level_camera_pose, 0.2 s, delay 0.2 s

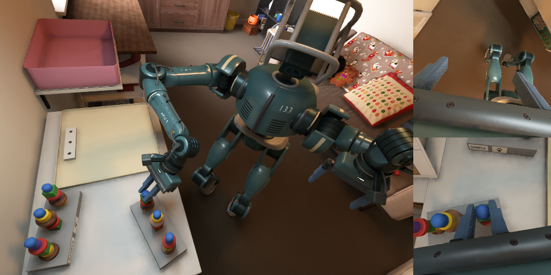R -85 621 269, -51 77 -37, -59 0 81, 23. L 438 458 245, 0 100 0, -81 0 58, 110. Base. Camera 778, 13 76 64, 98 -17 0
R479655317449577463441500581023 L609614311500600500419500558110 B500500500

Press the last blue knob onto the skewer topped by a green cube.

R479655317448577462441499581040
